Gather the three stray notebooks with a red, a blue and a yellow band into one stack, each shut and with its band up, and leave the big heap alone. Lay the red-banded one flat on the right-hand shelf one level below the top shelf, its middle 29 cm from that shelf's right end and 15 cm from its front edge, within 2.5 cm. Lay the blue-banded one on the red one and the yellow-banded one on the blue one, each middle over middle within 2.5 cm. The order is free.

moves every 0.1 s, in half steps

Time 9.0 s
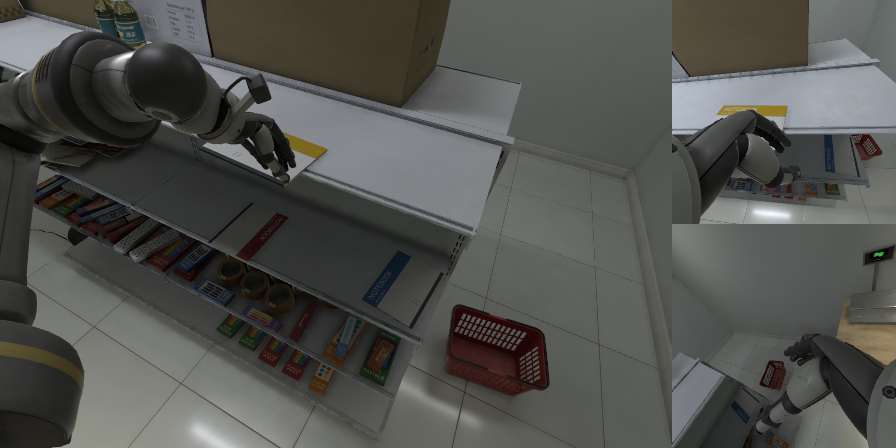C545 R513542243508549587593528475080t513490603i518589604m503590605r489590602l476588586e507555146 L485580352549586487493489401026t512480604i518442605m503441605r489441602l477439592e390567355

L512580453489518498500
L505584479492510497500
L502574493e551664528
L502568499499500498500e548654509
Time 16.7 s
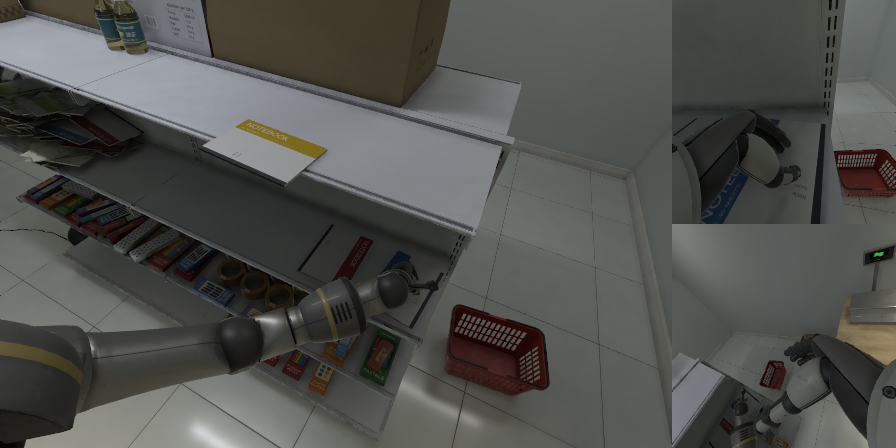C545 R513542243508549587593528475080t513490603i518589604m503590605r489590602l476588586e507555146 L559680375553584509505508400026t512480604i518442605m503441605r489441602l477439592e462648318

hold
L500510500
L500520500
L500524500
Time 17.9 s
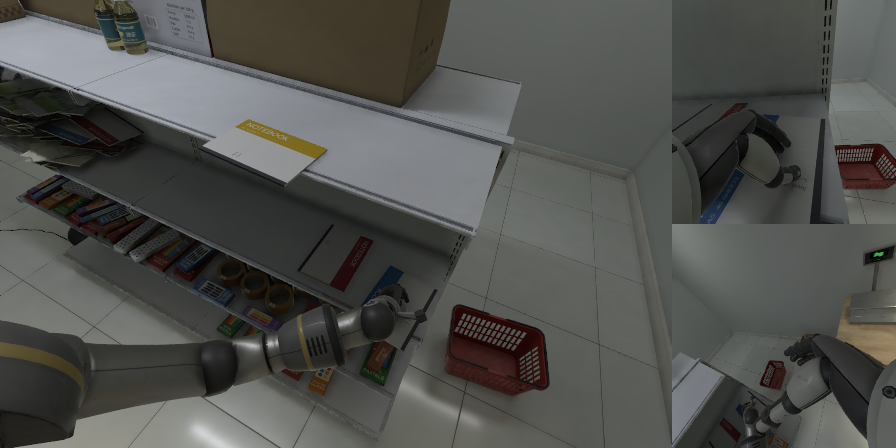C545 R513542243508549587593528476080t513490603i518589604m503590605r489590602l476588586e507556146 L550682359554584510504509401026t512480604i518442605m503441605r491438603l477439592e452659312

L481514467496500501500r498505500
L490504480r498505500
L496492491r498505500
L499484498
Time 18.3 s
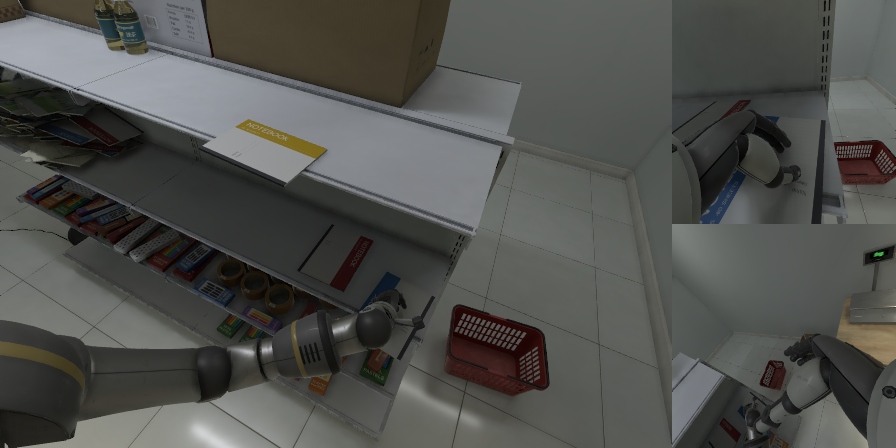C545 R513542243508549587593528475080t513490603i518589604m503590605r489590602l476588586e507556146 L548681356553584509504508400026t512480604i518442605m503441605r489443602l477439592e449661311

L500480500r500500499
Lr501498500
L500496500r501497500
hold
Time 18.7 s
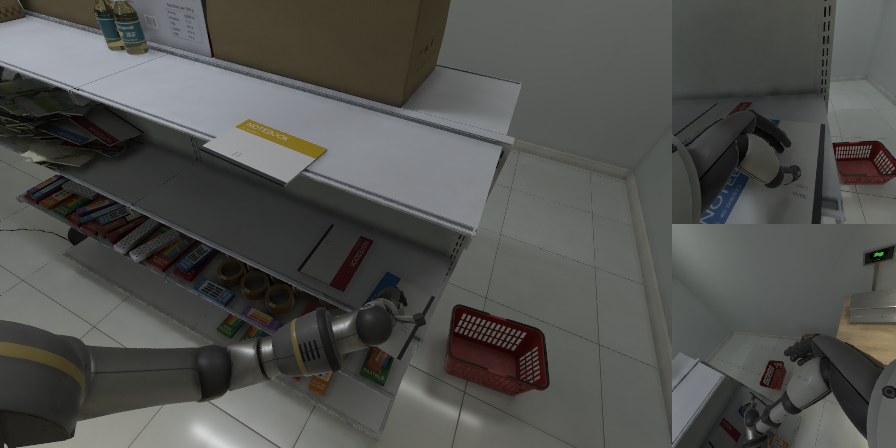C545 R513542243508549587593528476080t513490603i518589604m503590605r489590602l476588586e507556146 L548679356553584509504507400026t512480604i518442605m503441605r489442602l477439592e450661311

hold
L488496481512498508500
L477490462527494515500
L468486444540492521500e486514480
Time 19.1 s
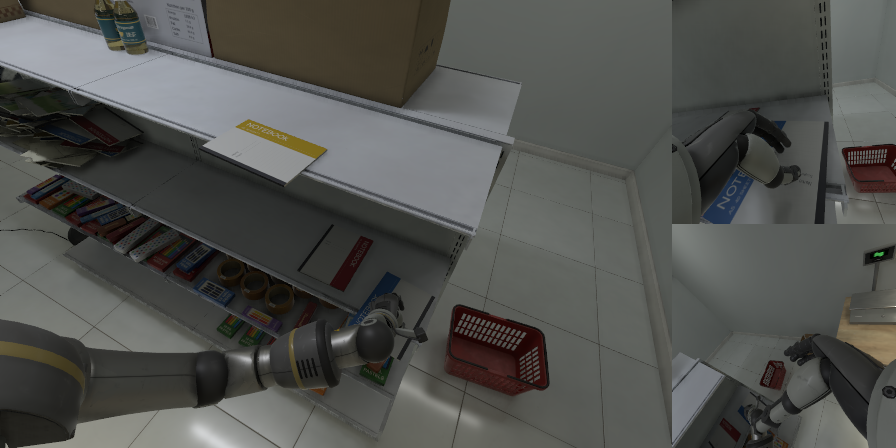C545 R513542243508549587593528476080t513490603i518589604m503590605r489590602l476588586e507556146 L545678350546586522506521403026t512480604i518442605m503441605r490441602l477439592e448662309

L461486436550490524500e484514480
L458494435556492524500
L460502438560496522500
L463510448561502520500
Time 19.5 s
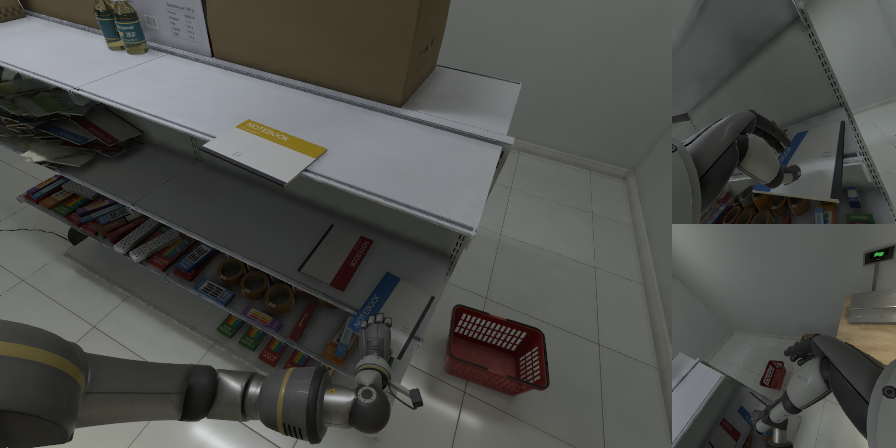C545 R513542243508549587593528476080t513490603i518589604m503590605r489590602l476588586e507555146 L535676338531575559503561421026t512480604i518442605m503441605r490441602l477439592e444665304

L467516457562506517500
L468522467563512513500
L473526474562516511500e470502522
L479530484560522507500
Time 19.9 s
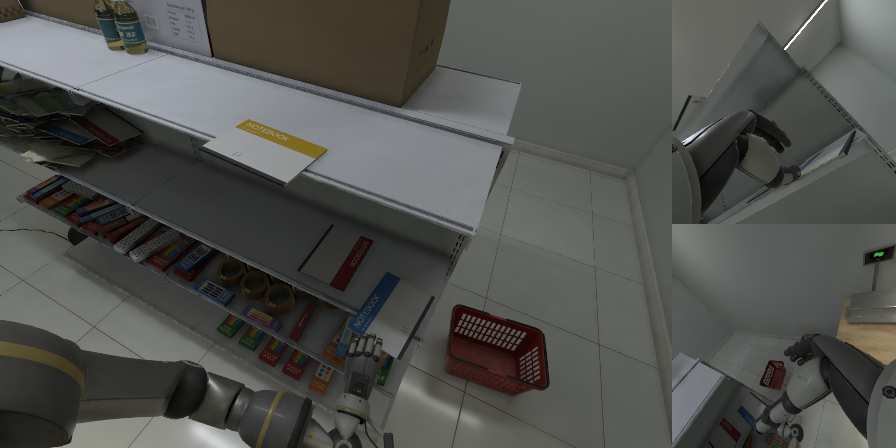C545 R513542243508549587593528475080t513490603i518589604m503590605r489590602l476588586e507556146 L529680331532542585490590459026t512480604i518442605m503441605r490441602l477439592e437667306

L483532496558526506500
L486534503553530505500
L493534509546530504500
L498528511535526502500
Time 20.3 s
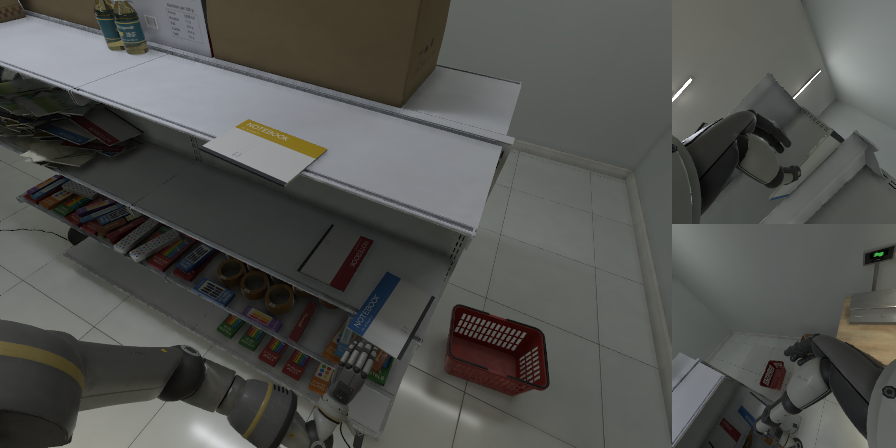C545 R513542243508549587593528475080t513490603i518589604m503590605r489590602l476588586e507556146 L527686332551510586482598499026t512480604i518442605m503441605r490441602l477439592e434666313

L500518511524520502500
hold
L501502502502502499500
L500500500500500500500
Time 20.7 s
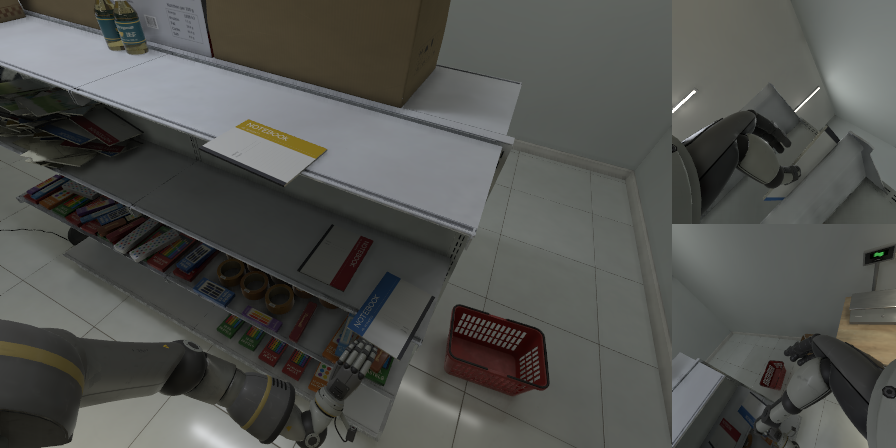C545 R513542243508549587593528476080t513490603i518589604m503590605r489590602l476588586e507555146 L527688333556504583482598508026t512480604i518442605m503441605r490441602l477439592e434665315

L500500500
L501500502500500500500t500499500i500502500m500502500r500502500l500502500
L509500512502500499500i500501500m500501500r500504500l500504500
L517500523t501488498i500506499m500503499
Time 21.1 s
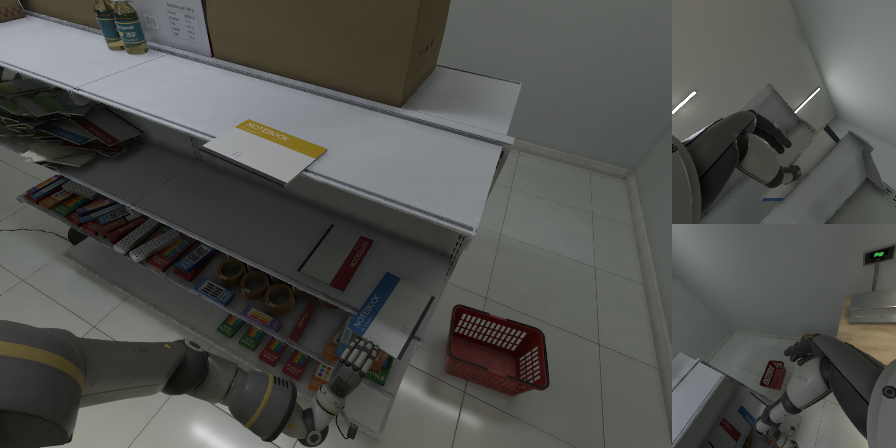C545 R513542243508549587593528476080t513490603i518589604m503590605r489590602l476588586e507556146 L528687335556503583483598509024t513479604i518443605m504443605r490443602l477441592e435664315

L521500528501500497500t500499500i500501500m500501500r500501500l500501500
L520500531503500497500t500498500i500501500m500501500r500501500l500501500
L517500528t501487496i500508498m500505499
L515500522502500499500t500501500i500500501m500501500
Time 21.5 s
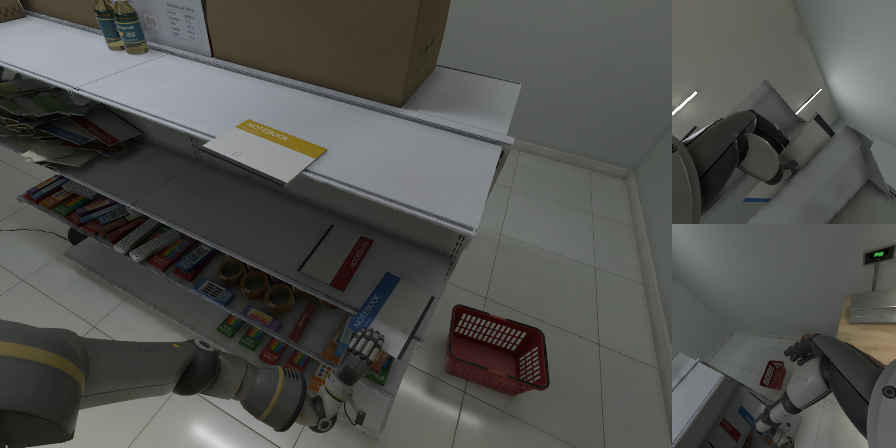C545 R513542243508549587593528475080t513490603i518589604m503590605r489590602l476588586e507556146 L532687341556500583484598510016t513474604i518446605m504445605r490445602l477442592e441663314

L509500514t501494498i500504499m500502499
Lt499509503i500496501m500498501
Lt499506502i500497500
Lt499504502i500500501m500500501r500502500l500502500
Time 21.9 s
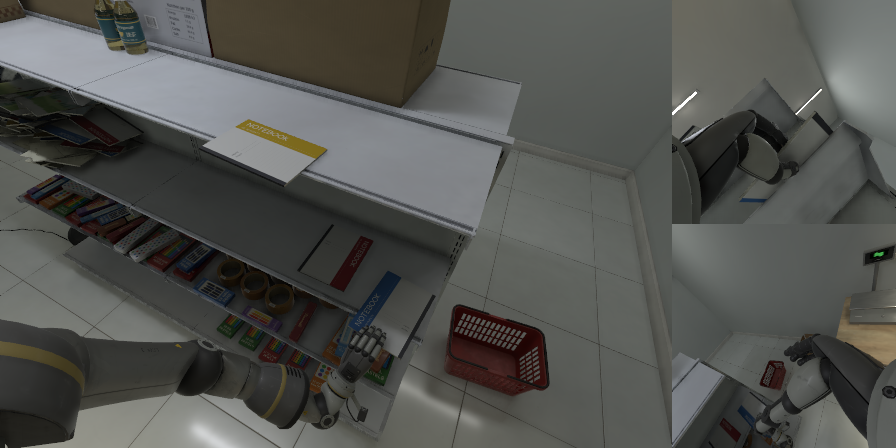C545 R513542243508549587593528475080t513490603i518589604m503590605r489590602l476588586e507556146 L533687343556500583484598511018t512476605i518446605m503445605r490445602l477443592e442662314

Lt500497500i500504500m500505500r500505500l500505500
Lt500494500r500505500l500505500
Lt500494500i500506500m500505500r500505500l500505500
Lt500495500m500505500r500505500l500505500
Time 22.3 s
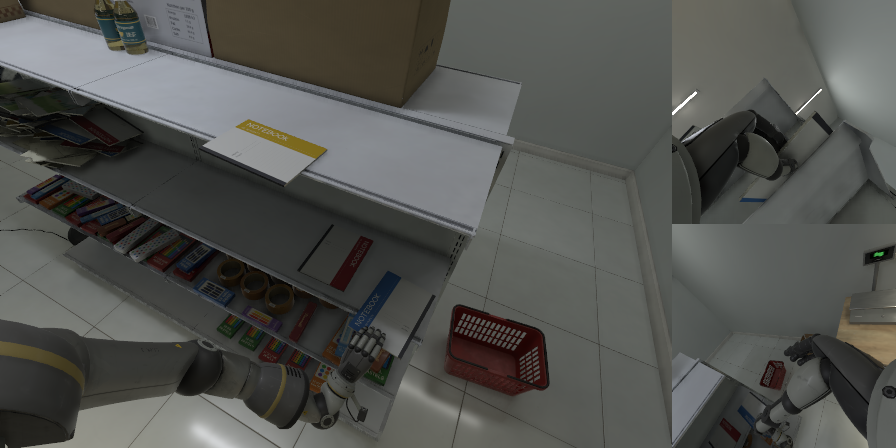C545 R513542243508549587593528475080t513490603i518589604m503590605r489590602l476588586e507556146 L533687343556500583484598511007t512471605i518451605m504450605r490451602l477449592e442662314

Lt500495500i500505500m500505500r500505500l500505500
Lt500498500i500506500m500505500r500505500l500505500
Lt500500499i500504500m500505500r500505500l500505500
Lt502482493i499509496m500504498r500505500l500505500
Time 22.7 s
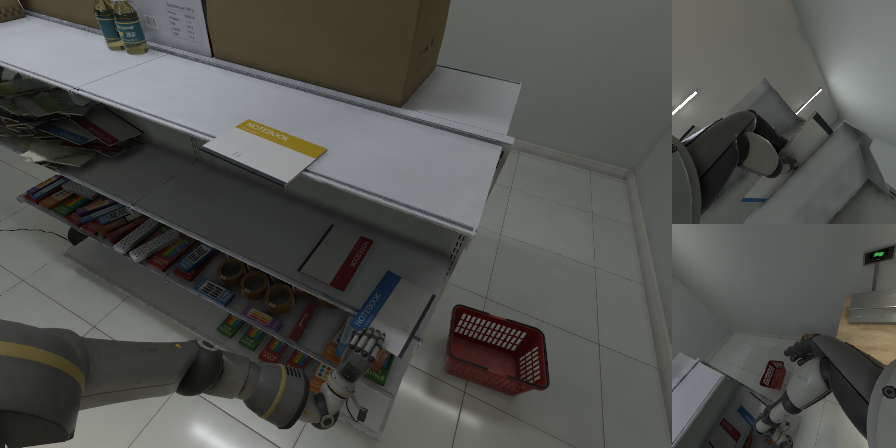C545 R513542243508549587593528475080t513490603i518589604m503590605r489590602l476588586e507556146 L533687343556500583484598511002t513470605i518455606m503456606r489457602l477455592e442662314

Lt505466481i498518490m500507495
L500500500t507456469i498524485m501510493
L499494498506502500500t507459471i498525485r501507496
L499486498513504499500t506461472m501511493r502508496l500501500
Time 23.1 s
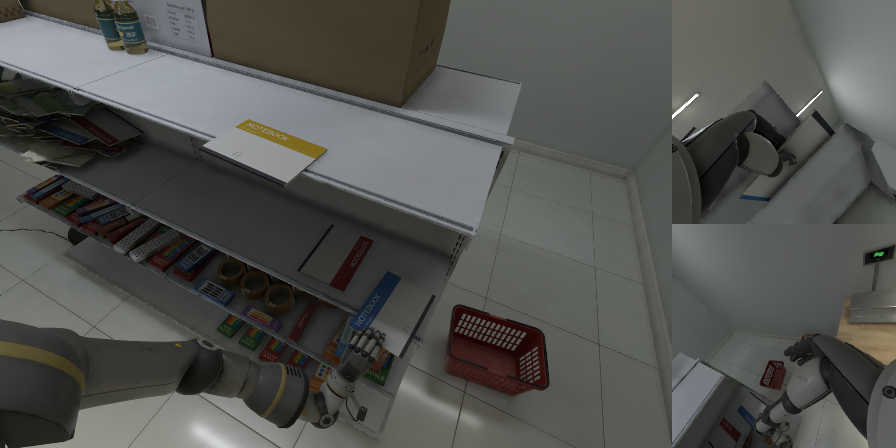C545 R513542243508549587593528476080t513490603i518589604m503590605r489590602l476588586e507556146 L533686342557497582485598514000t514465604i518454606m505456604r489459602l477457592e442662314

L499476498519506499500i498527484
L497470499525506497500
L498468501526506496500t504462473r500504498
L499470498525506497500
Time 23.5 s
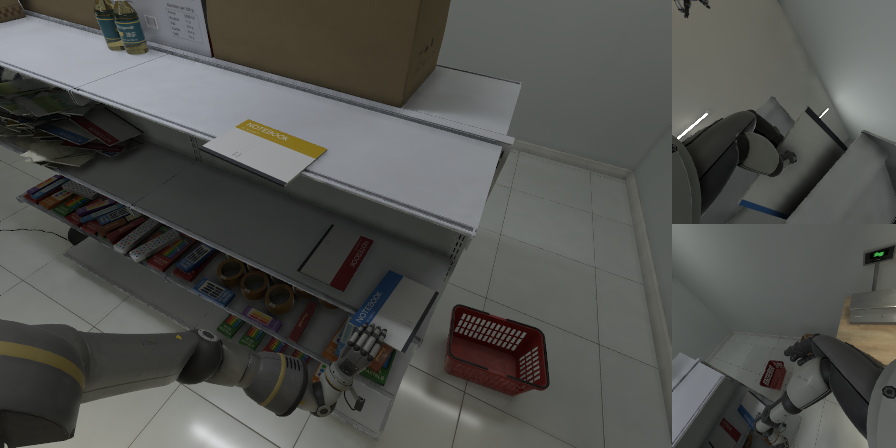C545 R513542243508549587593528476080t513490603i518589604m503590605r489590602l476588586e507556146 L533680342561482578487594532000t516464603i517452606m503457604r490461601l477458592e442660318

L498476501519504499500t503463474i498529482m501510494
L497484499513502499500
hold
L500496500
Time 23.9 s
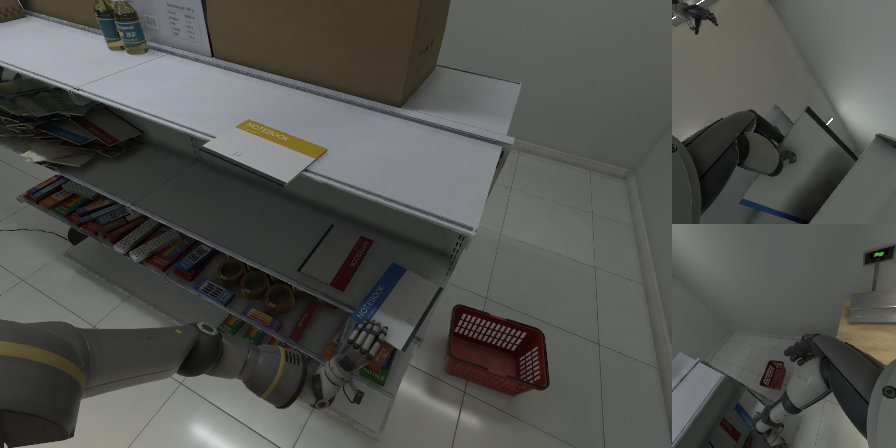C545 R513542243508549587593528476080t513490603i518589604m503590605r489590602l476588586e507556146 L533677342562476575488591539000t516464603i518452606m502457604r489461601l477458592e441659321

L500498500502500499500t502464474i498530482r501504498
L500500500
hold
L499500503t501464475
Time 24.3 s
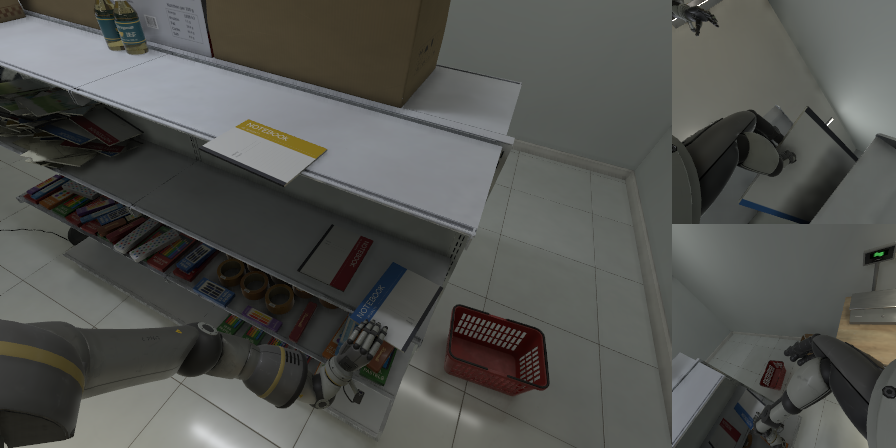C545 R513542243508549587593528475080t513490603i518589604m503590605r489590602l476588586e507556146 L533676342562475575488591540000t515464603i517452606m501457604r489461601l477458592e441659321

L483498511
L464496522500498500500
L443496535500494500500
L429496544500494500500
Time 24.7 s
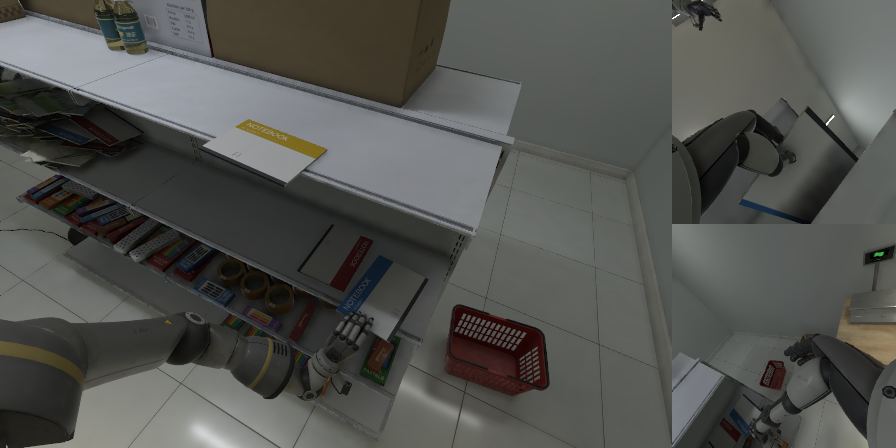C545 R513542243508549587593528476080t513490603i518589604m503590605r489590602l476588586e507556146 L523676348560476577487591539000t515464603i517452606m501457604r489461601l477458592e434658326

L422496549500494500500t500464475i498531481
L419494552499492498500
L417494551501492497500
L418494550502494499500
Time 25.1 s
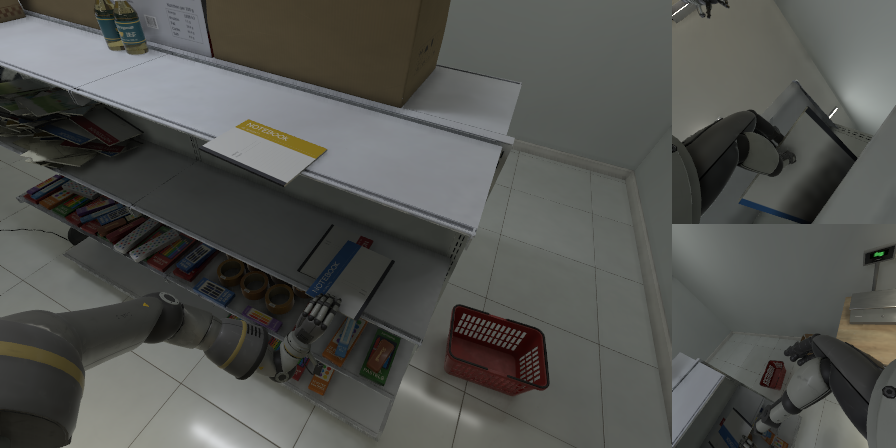C545 R513542243508549587593528476080t513490603i518589604m503590605r489590602l476588586e507556146 L505675359555476580485591538000t515464603i517452606m501457604r489461602l477458592e420654334

L426498547498492501500
L434506540494492500500t499464475m503511494
L454518526487492499500
L476530516478492500500
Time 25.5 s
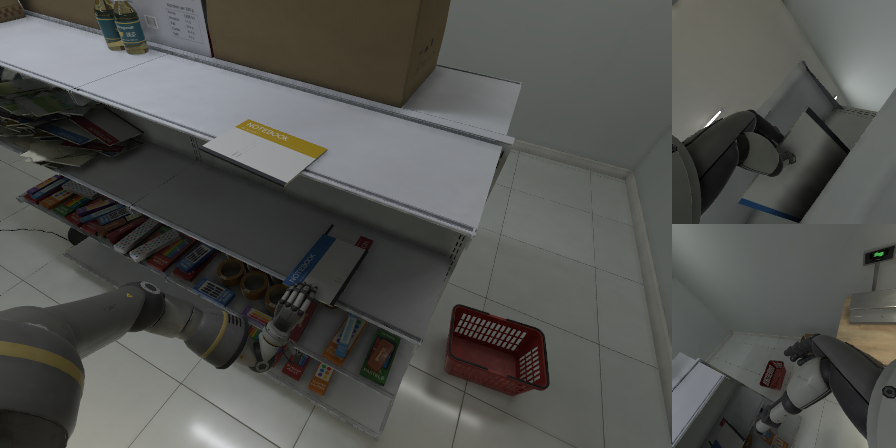C545 R513542243508549587593528476080t513490603i518589604m503590605r489590602l476588586e507556146 L493678367551482584483594530000t514464603i517452606m502457604r489461602l477458592e410651338

L491538505475492501500
L498538501473492502500
L499530498478494500500t498464476
L499522498485496501500t500472484i498524487m502509495r501504498
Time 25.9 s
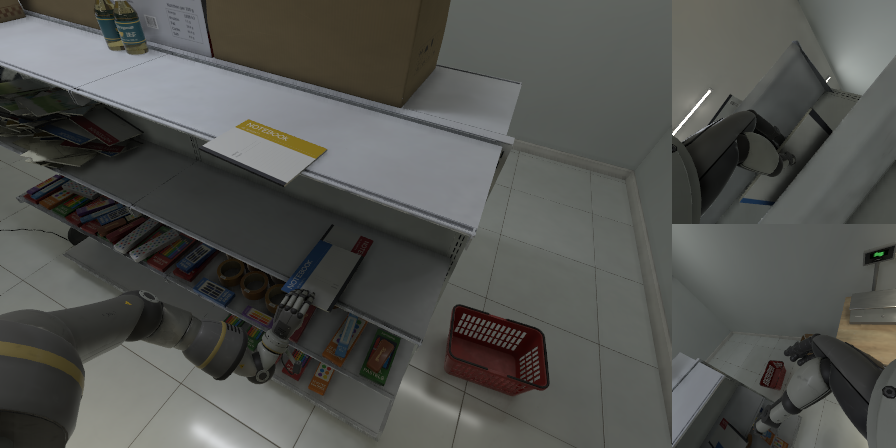C545 R513542243508549587593528476080t513490603i518589604m503590605r489590602l476588586e507556146 L492685367547498588481597512000t513465604i518454606m502457604r489460602l477458592e410654335

L500512500492498501500t499489496i499508497m501503499r501502499
Lt501499499i500498500m500499500r500501500
Lr500500499l500499500
Lt500499499i500498500m499499500r500499499l500498500
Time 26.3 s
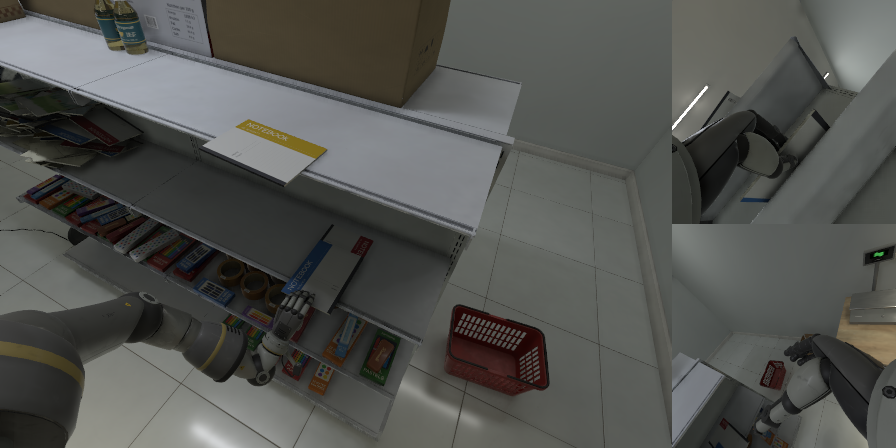C545 R513542243508549587593528476080t513490603i518589604m503590605r489590602l476588586e507556146 L492686367546500589481598510002t514468604i518452606m502455605r488459602l477458592e410655334

Lt500499499i500498500m500499500
Lt500501499i500497500m500497500r500497500l500496500
Lt499505500i500494500m500492500r500492500l500493500
Lt499511500i500492500m500489500r500486500l500486500
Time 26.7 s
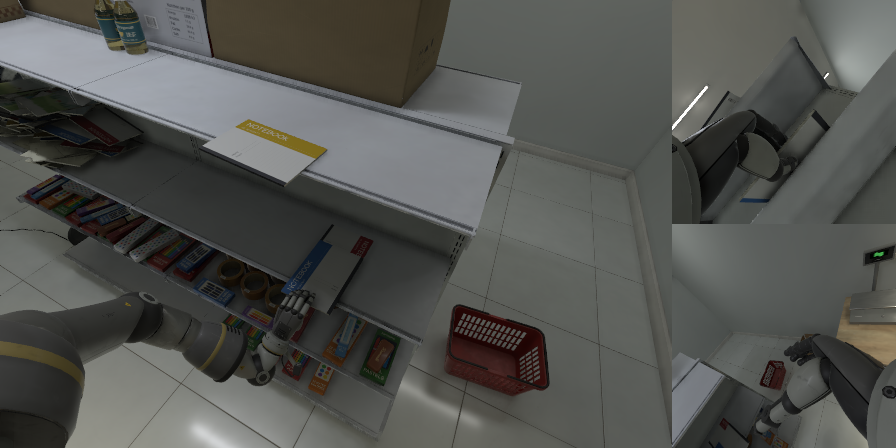C545 R513542243508549587593528475080t513490603i518589604m503590605r489590602l476588586e507556146 L492686367546500589481598510009t514471604i518447606m502450605r488454602l477452592e410655334

Lt498514501i500492500m501489501r500486500l500489500
Lt499509501i500495500r501490500
Lt500503501l500494500
hold
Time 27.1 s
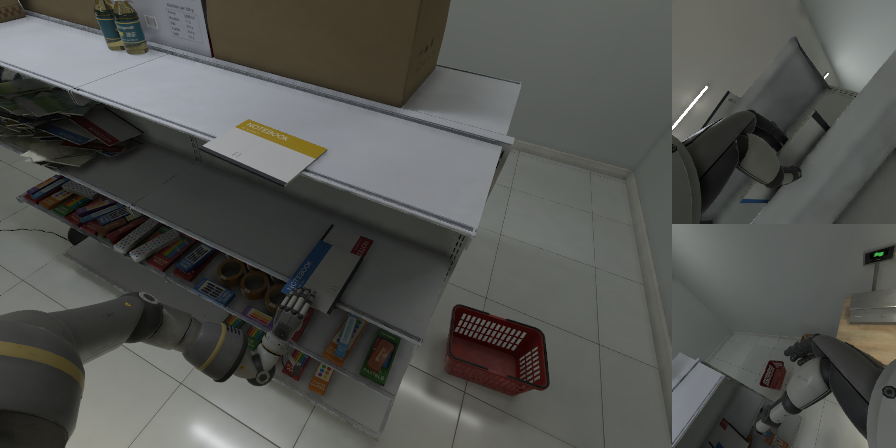C545 R513542243508549587593528475080t513490603i518589604m503590605r489590602l476588586e507556146 L492686367546500589481598510027t513481605i518441606m503442605r489442602l477442592e410655334

Lt500499500
Ll500499500
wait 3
L497500493492498501500
L492498486485498499500
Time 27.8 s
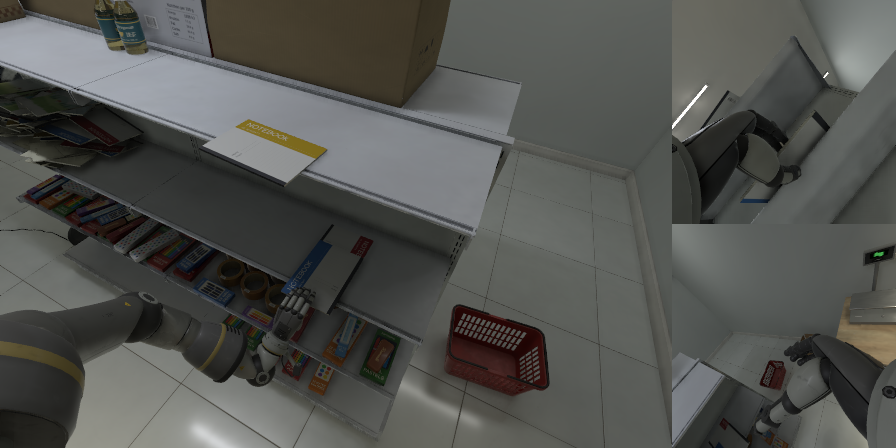C545 R513542243508549587593528475080t513490603i518589604m503590605r489590602l476588586e507556146 L492686367546502589481598507026t513480605i518441606m503441605r489441602l477439592e409654334

L486496480477498500500e478488510
L483494477470496501500e473486512
L483492477468496499500e472486511
L487490483466496500500
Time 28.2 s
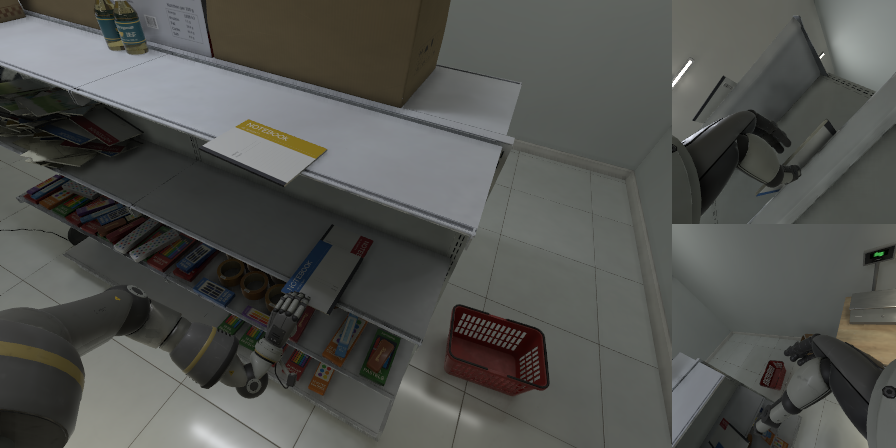C545 R513542243508549587593528476080t513490603i518589604m503590605r489590602l476588586e507556146 L488686362544521587481597486026t513480605i518441606m503441605r489441602l477439592e403652336

L494482496467496504500
L501478504468498506500
L504478509470498505500
L505482513471500507500
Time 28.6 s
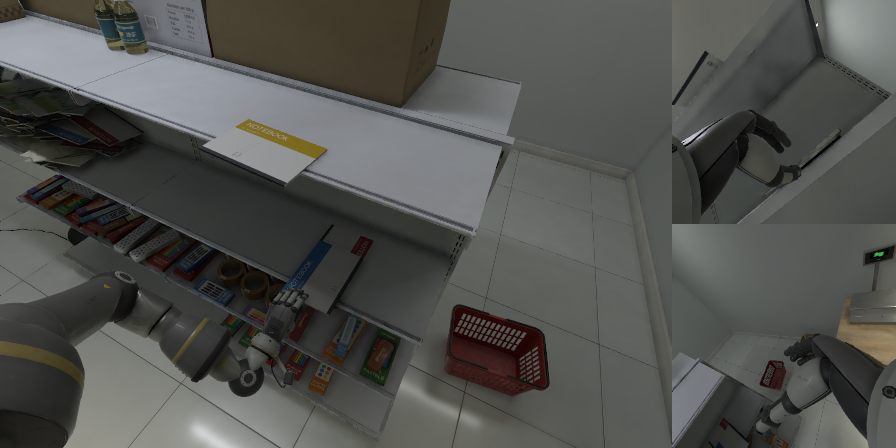C545 R513542243508549587593528476080t513490603i518589604m503590605r489590602l476588586e507555146 L488682362541543580478590462026t513480605i518441606m503441605r489441602l477439592e399646341

L513488529477500507500
L523494545483500506500
L527498554486500508500
L528498556486500508500
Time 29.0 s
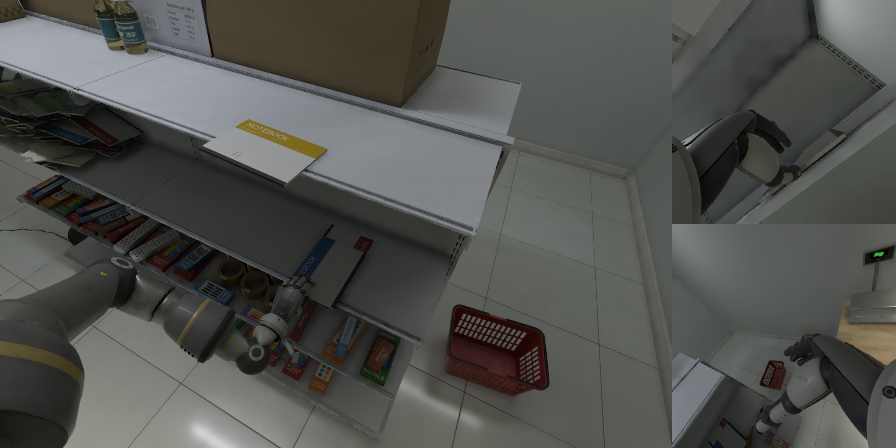C545 R513542243508549587593528476080t513490603i518589604m503590605r489590602l476588586e507555146 L491681369539556573474583451026t513480605i518441606m503441605r489441602l477439592e399641345

L527500554486500508500
L526500552486500508500
L524498547488500507500
L518498536491500504500e513486512
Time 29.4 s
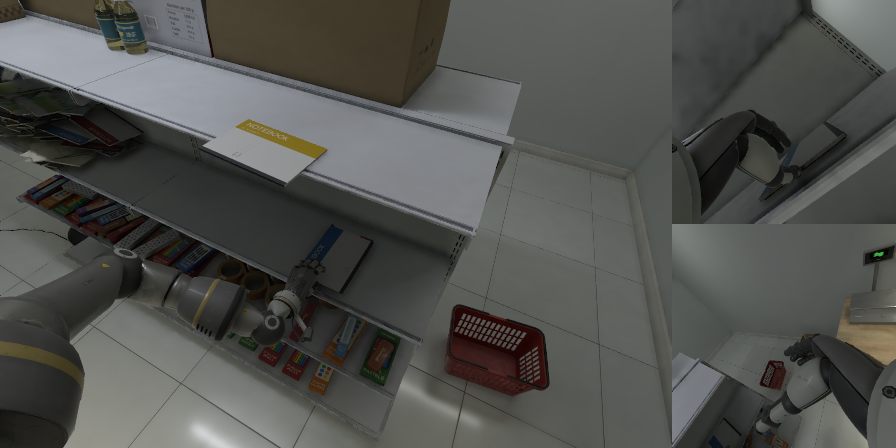C545 R513542243508549587593528475080t513490603i518589604m503590605r489590602l476588586e507555146 L498681381535566566469575441026t513480605i518441606m503441605r489441602l477439592e402638348

L505492513493500503500
L495488491495500504500
L492488484497500503500
L492490486496500501500
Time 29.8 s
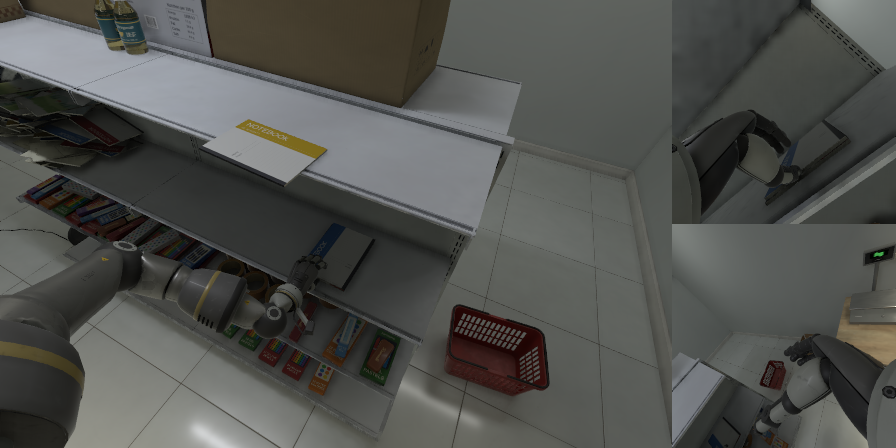C545 R513542243508549587593528476080t513490603i518589604m503590605r489590602l476588586e507556146 L498679381533570563467571438027t513480605i518441606m503441605r489441602l477439592e402635350

L497494493
L499498498
hold
hold
L495498476508492499500
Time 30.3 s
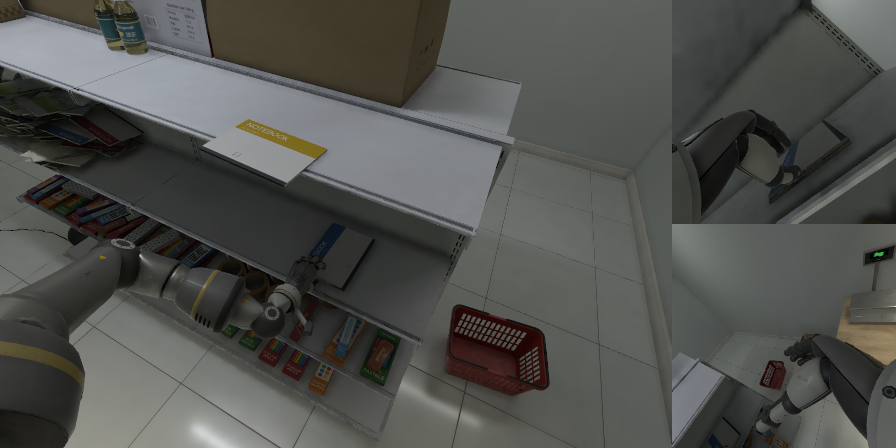C545 R513542243508549587593528476080t513490603i518589604m503590605r489590602l476588586e507556146 L497679380533571563467571437027t513480605i518441606m503441605r489441602l477439592e402634350

L492496450521482499500
L486494424532472499500
L483484410540464498500
L482470413542458499500
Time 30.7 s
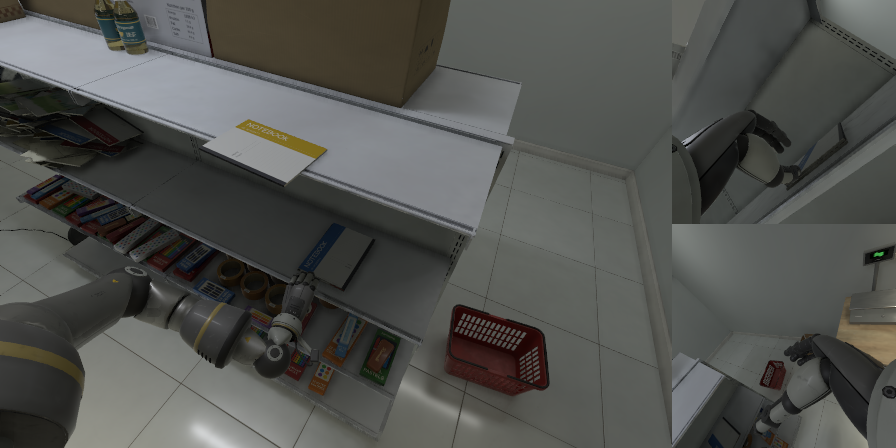C545 R513542243508549587593528475080t513490603i518589604m503590605r489590602l476588586e507556146 L493676366519555582479584449027t513480605i518441606m503441605r489441602l477439592e407648340

L479454422543454501500e543572426
L477438438542454503500e532566421
L475424452541454506500e527552430
L478412465537456507500e523538442
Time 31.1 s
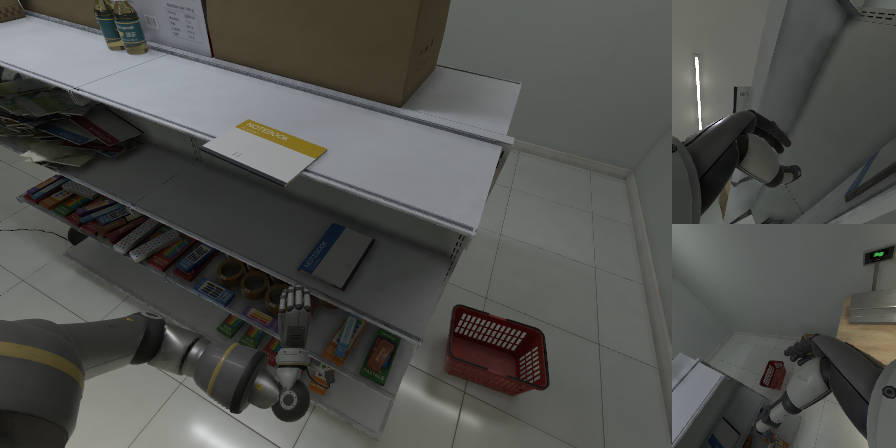C545 R513542243508549587593528475080t513490603i518589604m503590605r489590602l476588586e507555146 L488662352488526596491596472027t513480605i518441606m503441605r489441602l477439592e414662325

L481406477533460507500e520530452
L481400490526464507500e516522458
L485398499522470507500e517518459
L488396507517476506500e520516462
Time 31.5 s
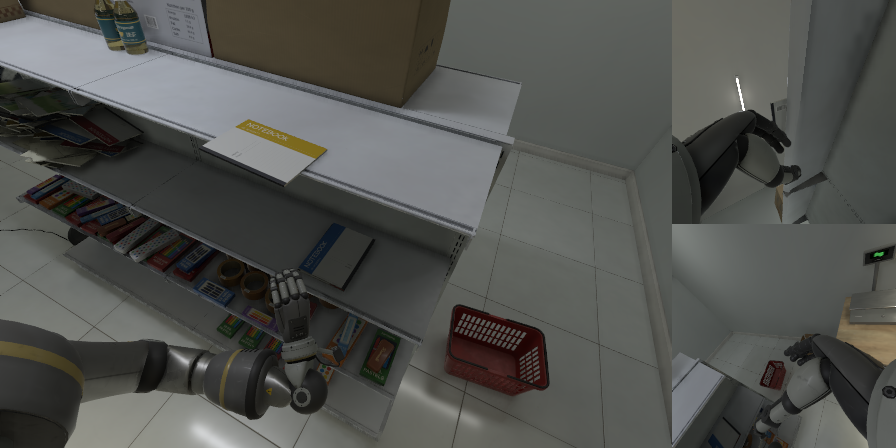C545 R513542243508549587593528476080t513490603i518589604m503590605r489590602l476588586e507555146 L483640349461507592492599489027t513480605i518441606m503441605r489441602l477439592e419667315

L492396514513480506500e526510479
L499396520508484505500e533494507
L507398523505488507500e539484524
L517408528500494506500
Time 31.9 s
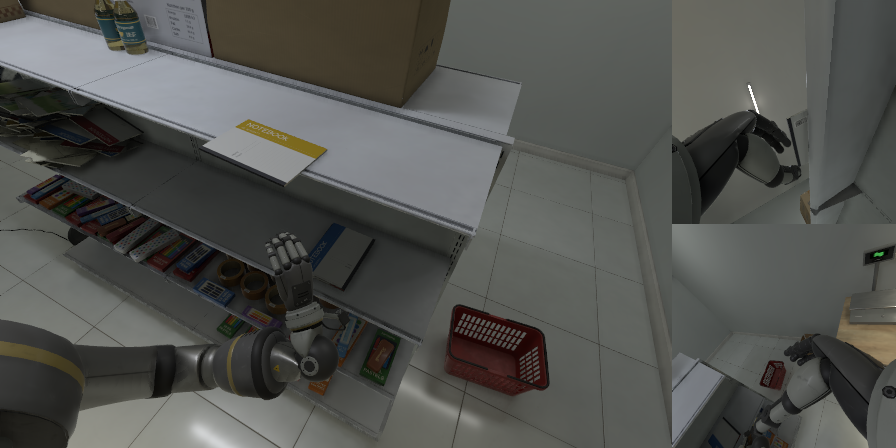C545 R513542243508549587593528476080t513490603i518589604m503590605r489590602l476588586e507555146 L482617352450499586489599494027t513480605i518441606m503441605r489441602l477439592e426667314

L525422527493498505500
L530442523491498504500
L528464517491500504500
L516484509
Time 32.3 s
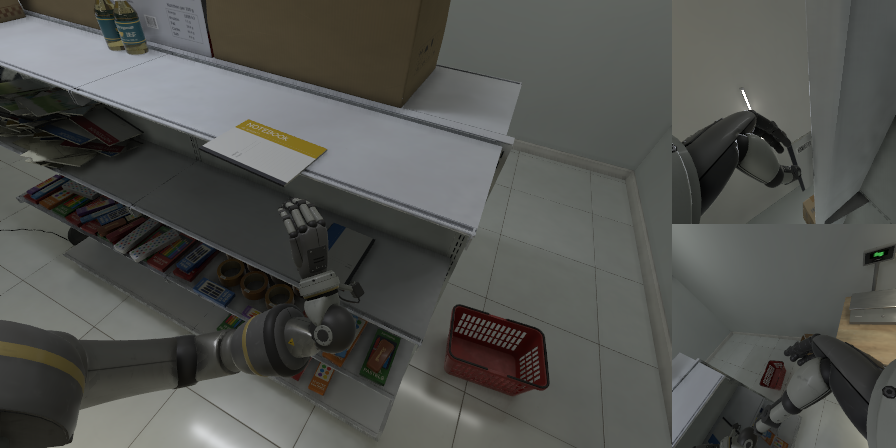C545 R513542243508549587593528475080t513490603i518589604m503590605r489590602l476588586e507556146 L488604357448503585486598488027t513480605i518441606m503441605r489441602l477439592e437663317

L503496503498502501500
L500500500
hold
L500498500
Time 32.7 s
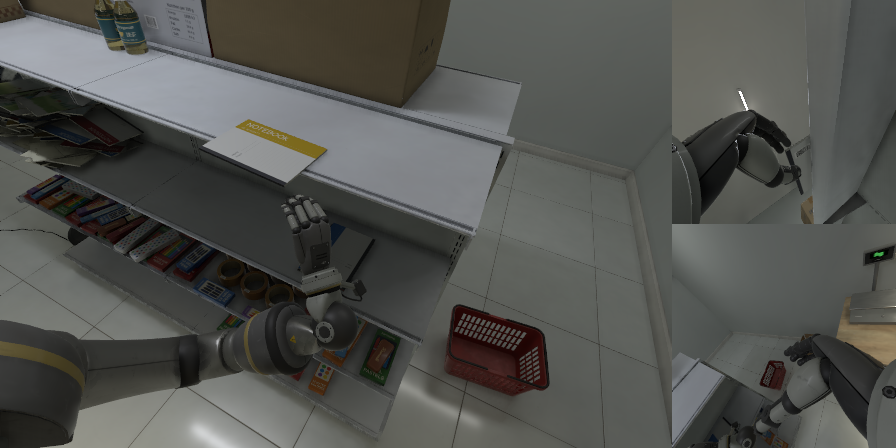C545 R513542243508549587593528475080t513490603i518589604m503590605r489590602l476588586e507556146 L488603358449504586485598487027t513480605i518441606m503441605r489441602l477439592e437663317

L500482504503500501500
L499466509503500503500
L494464517503500503500
L490468523t500498500i500503500m500502500r500501500l500501500
